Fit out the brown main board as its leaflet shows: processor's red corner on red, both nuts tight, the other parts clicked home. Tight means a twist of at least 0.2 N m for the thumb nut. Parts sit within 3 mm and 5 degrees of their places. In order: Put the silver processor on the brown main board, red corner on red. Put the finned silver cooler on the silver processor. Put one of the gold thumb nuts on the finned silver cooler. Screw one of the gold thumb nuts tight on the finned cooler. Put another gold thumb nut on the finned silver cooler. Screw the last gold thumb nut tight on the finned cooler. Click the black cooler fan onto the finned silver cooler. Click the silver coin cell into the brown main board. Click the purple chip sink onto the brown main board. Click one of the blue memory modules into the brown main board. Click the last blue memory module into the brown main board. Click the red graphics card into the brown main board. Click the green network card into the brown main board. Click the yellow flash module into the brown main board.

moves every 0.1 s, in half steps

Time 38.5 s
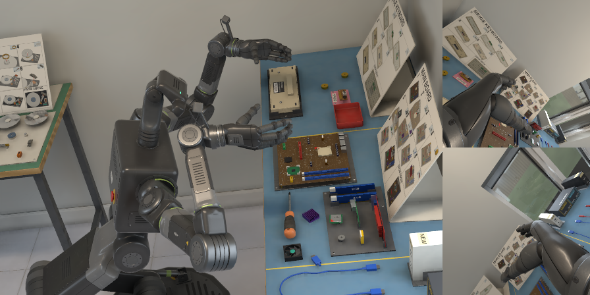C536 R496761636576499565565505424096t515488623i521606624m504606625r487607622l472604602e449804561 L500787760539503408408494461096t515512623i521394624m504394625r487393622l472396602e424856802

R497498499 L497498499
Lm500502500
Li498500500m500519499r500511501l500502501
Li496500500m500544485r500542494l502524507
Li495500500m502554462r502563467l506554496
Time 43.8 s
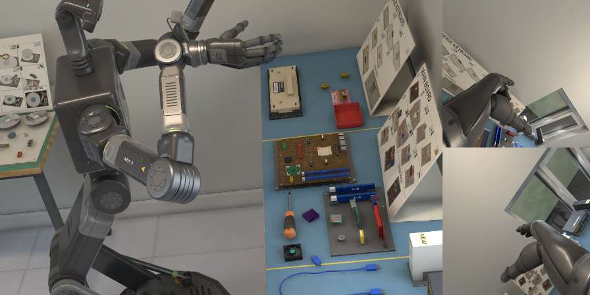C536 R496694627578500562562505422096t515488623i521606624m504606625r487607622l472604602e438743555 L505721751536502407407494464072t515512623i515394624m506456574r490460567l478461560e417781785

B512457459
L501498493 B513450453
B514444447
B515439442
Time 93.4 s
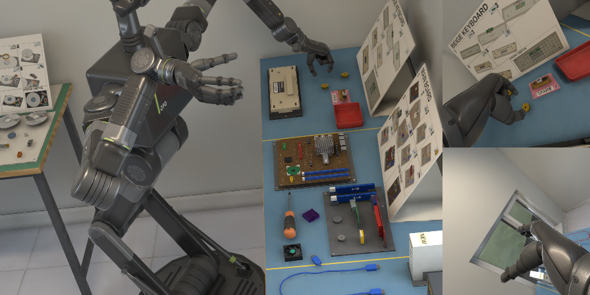C536 R480694586600499506506505400096t515488623i521606624m504606625r487607622l472604602e392743563 L543836807505600501401505487023t515480624i515427625m506457574r490460566l479461559e468729816

L505522522498478513500
L502524517499484507500
L499524507499492503500
L499518503
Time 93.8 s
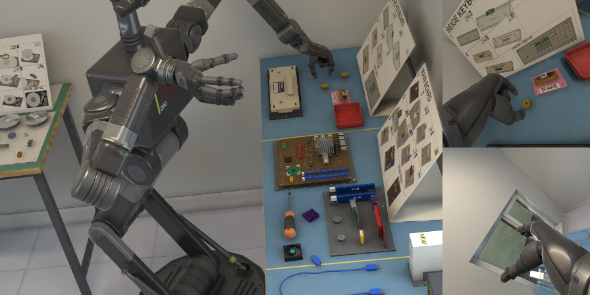C536 R480694586600499506506505400096t515488623i521606624m504606625r487607622l472604602e392743563 L543841810500600499403500477023t515480624i515427625m506457574r490460566l479461559e472730814

hold
L501500497
L501498497
hold
hold
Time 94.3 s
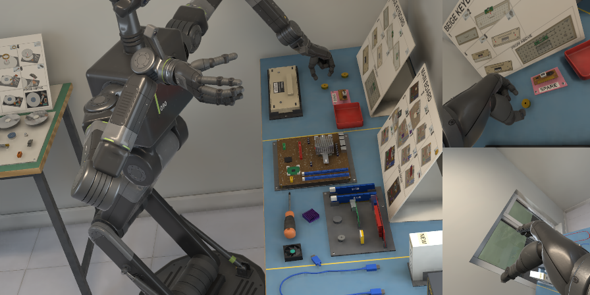C536 R480694586600499506506505400096t515488623i521606624m504606625r487607622l472604602e392743563 L543842810500600500403500477023t515480624i515427625m506457574r490460566l479461559e473732815

hold
hold
hold
L500498496
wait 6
L503508501
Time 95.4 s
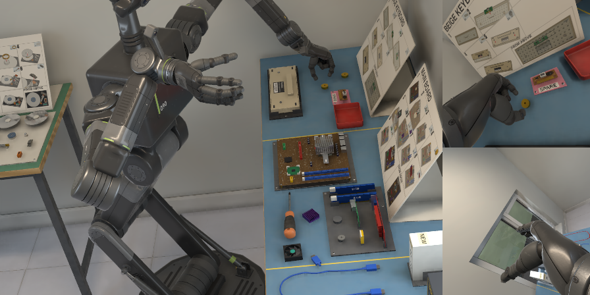C536 R480694586600499506506505400096t515488623i521606624m504606625r487607622l472604602e392743563 L543842810500600500403500477023t515480624i515427625m506457574r490460566l479461559e473732815

L505520502
L504536503500498500500
L503544501
L502540499
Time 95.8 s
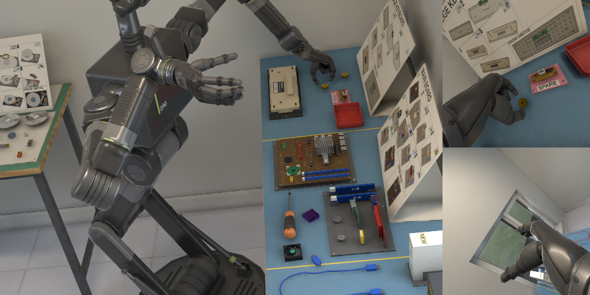C536 R480694586600499506506505400096t515488623i521606624m504606625r487607622l472604602e392743562 L544849810500600499403500477023t515480624i515427625m506457574r490460566l479461559e473740816

L502528499t500497500i500502500
L502514499t500492500i500508500
Lt500498500i500502500
Lt500494499i500506499m500500499r500500499l500499499
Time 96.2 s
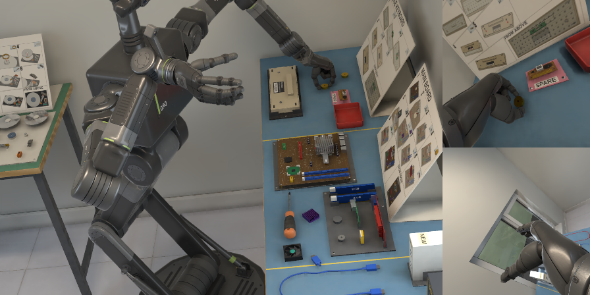C536 R480694586600499506506505400096t515488623i521606624m504606625r487607622l472604602e392743563 L544853811500600500403500477016t515475624i516432626m506457574r490460566l479461559e472744816

Lt500497500i500504500m500499500r500499500l500499500
L499498498t500496500l500500501
Lt500501500i499500500m500500501r500500501
Lt500496499i500504499m500500499r500500499l501500500
